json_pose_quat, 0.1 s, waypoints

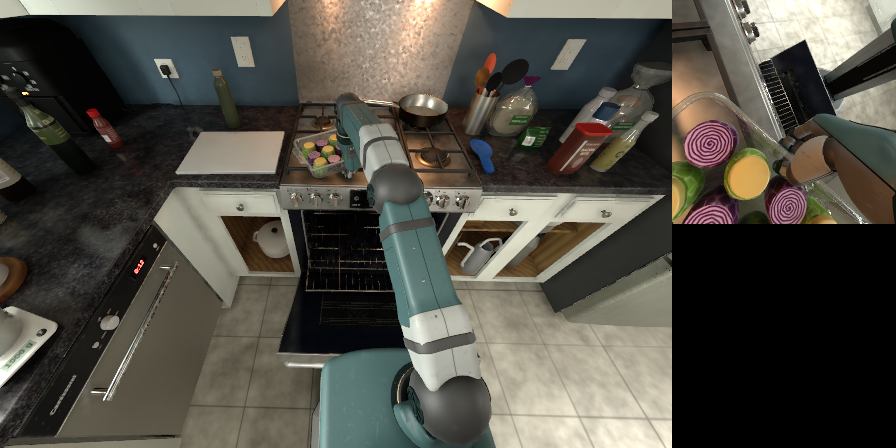R 752 143 986, 57 26 -78, -71 -33 -62, 2, tips 16 47 122, 25 64 125, 6 64 124. Base. Head 0 50. Camera 20 174 1539, 64 0 -77, 0 -100 0
{"arm": {"position": [0.752, 0.143, 0.986], "rotation": [0.277, -0.797, 0.507, -0.180], "gripper": 0.002, "thumb": [0.016, 0.047, 0.122], "index": [0.025, 0.064, 0.125], "middle": [0.006, 0.064, 0.124]}, "base": [0.000, 0.000, 0.000], "head": [0.002, 0.873]}

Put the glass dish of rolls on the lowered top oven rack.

{"arm": {"position": [0.750, 0.143, 1.006], "rotation": [0.297, -0.789, 0.500, -0.198], "gripper": 0.000, "thumb": [0.019, 0.072, 0.108], "index": [0.021, 0.045, 0.118], "middle": [0.005, 0.049, 0.117]}}
